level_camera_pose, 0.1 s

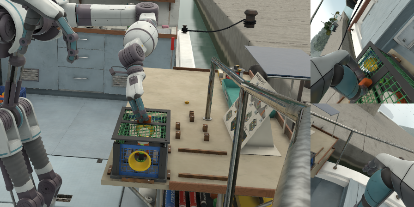R -264 242 1043, 0 100 0, 97 0 -25, 119, tips 21 -14 152, 30 130 154, 6 130 155. L -14 586 1501, 38 93 -4, 4 2 100, 8, tips 21 -43 153, 29 -71 155, 6 -72 154. Base. Camera 1659, 2 33 94, 100 -6 0
R434561511500600500597500475119t500500500i500500500m500500500 L496647625538593496504502600008t500500500i500500500m500500500 B500500500

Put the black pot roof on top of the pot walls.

L496647625538593496504502600000t503475491i500517494m501507497
